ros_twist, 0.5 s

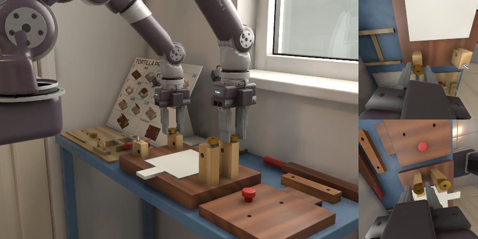R 520 -216 146, 0 0 -100, -100 6 0, 36. L 550 72 95, 0 0 -100, -97 25 0, 36. Base. Camera -123 -876 409, 58 78 -24, 80 -59 -1

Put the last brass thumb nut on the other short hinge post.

right_twist: {linear: {x: -0.002, y: -0.001, z: 0.045}, angular: {x: 0.00, y: -0.01, z: 0.10}}
right_gripper: {position: 0.036}
left_twist: {linear: {x: -0.004, y: 0.009, z: 0.043}, angular: {x: 0.00, y: 0.00, z: 0.09}}
left_gripper: {position: 0.036}
cmd_vel: {linear: {x: 0.000, y: 0.000}, angular: {z: 0.000}}
